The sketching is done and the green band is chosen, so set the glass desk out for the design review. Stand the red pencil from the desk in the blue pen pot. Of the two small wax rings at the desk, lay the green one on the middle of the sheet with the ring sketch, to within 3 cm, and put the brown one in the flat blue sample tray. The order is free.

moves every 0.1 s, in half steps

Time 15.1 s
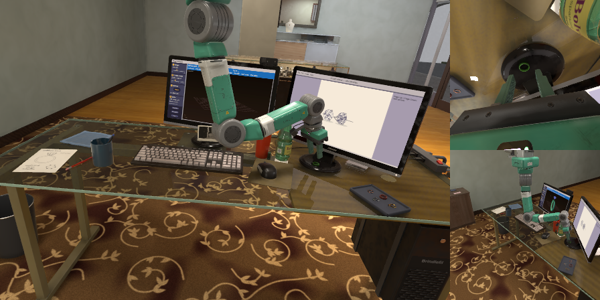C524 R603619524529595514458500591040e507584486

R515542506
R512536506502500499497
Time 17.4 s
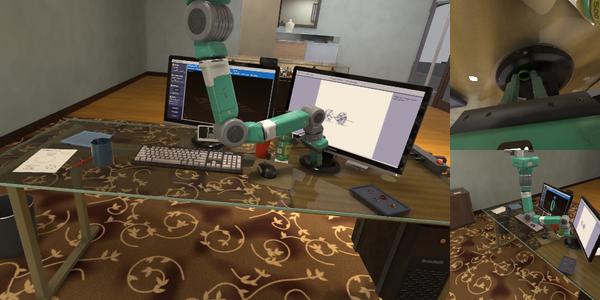C524 R607628525530594514458500591026e509583485

R495476496
R487452490
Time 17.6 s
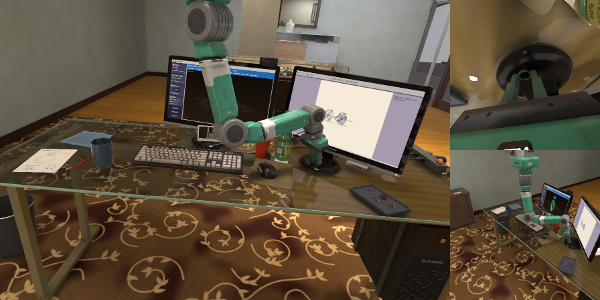C524 R606625524530594514458500591026e509584485

R478434471500506500500
R469436450500510500500
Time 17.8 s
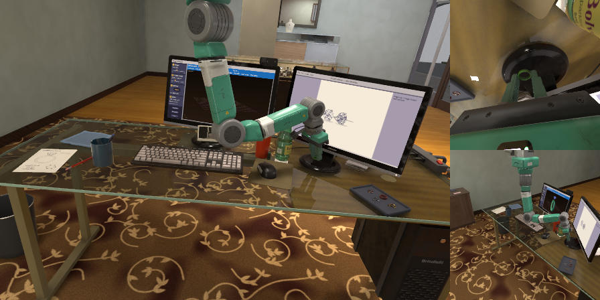C524 R604619521530594514460500591026e507584486

R462450421500518500500
R457472399500524503500
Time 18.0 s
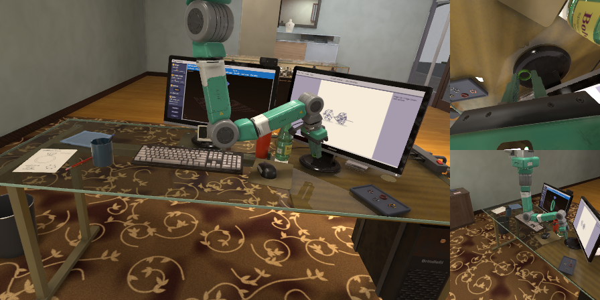C524 R600614513531594512465499594026e502585488

R456488385498528501500
R457496382498528501500
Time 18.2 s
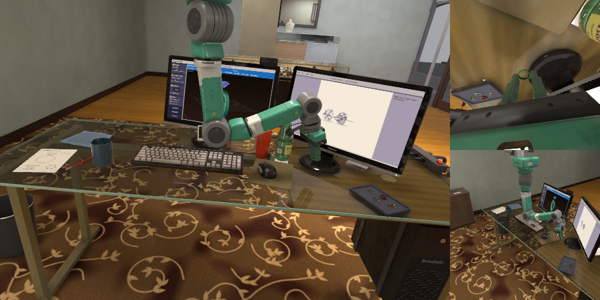C524 R595613502532594509474499597026e496586493

R454500381498530501500
R452500383498530501500
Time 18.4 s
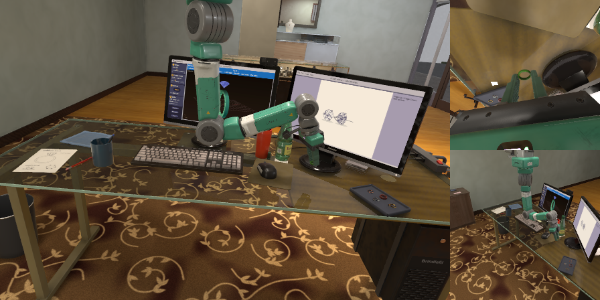C524 R591613491532594506484499599026e492586497

R448500384500532500500
R444500384499532498500e473498531
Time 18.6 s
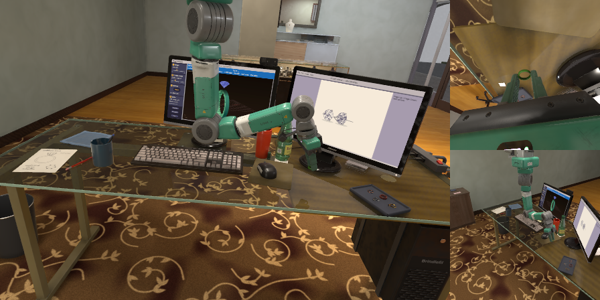C524 R586613480533594503494499600026e489586501

R438500386497534500500
R434498389498534501500
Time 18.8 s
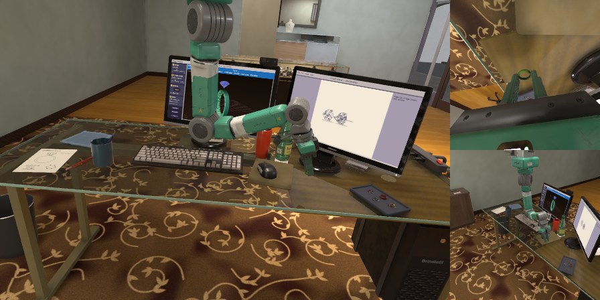C524 R579613469534594499505499600026e486586504

R430500393498536501500
R425500396498536501500
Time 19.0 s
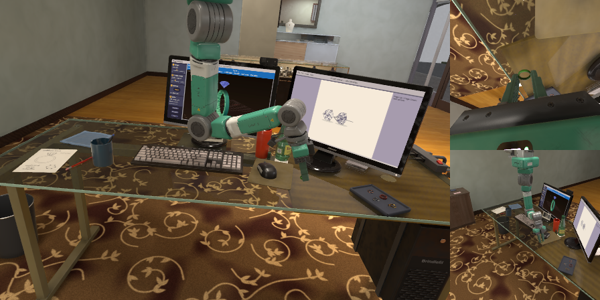C524 R573613459533594495517499599026e485586506

R419500401498536501500
R417500405500536500500
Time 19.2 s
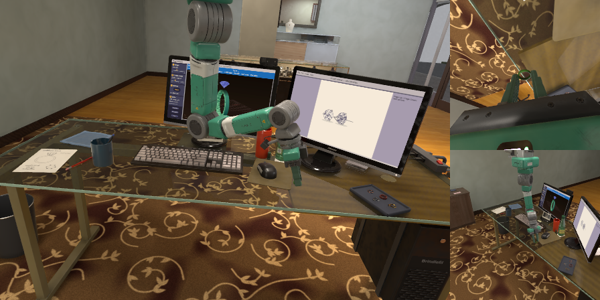C524 R564612450532594491528499596026e484585509

R412500409500538500500
R407500412498540501500
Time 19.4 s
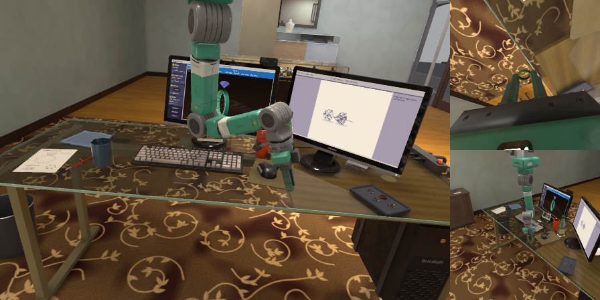C524 R556612441531594487541499591026e484585510

R402498419498540501500e495498509
R401500425498538501500
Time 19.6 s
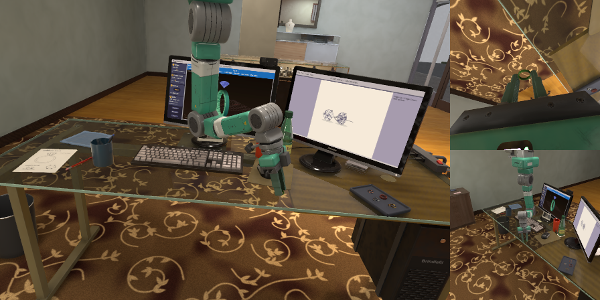C524 R546612433529594483552499585026e484585512

R394500428500540500500
R393500433500540500500
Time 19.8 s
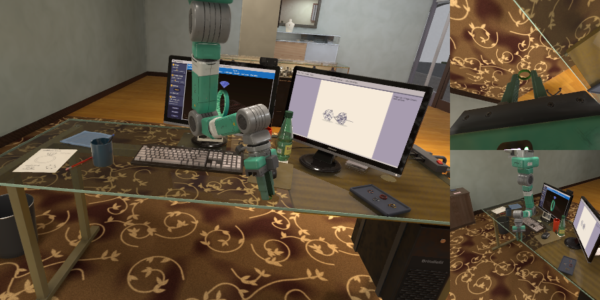C524 R536612426527594479563499577026e484585512

R391500440498540501500
R386500444498542501500
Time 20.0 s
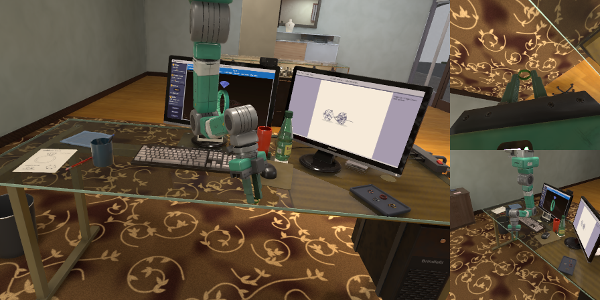C524 R525612420524594476573499568026e485584513

R384500451498542501500
R382500455498542501500
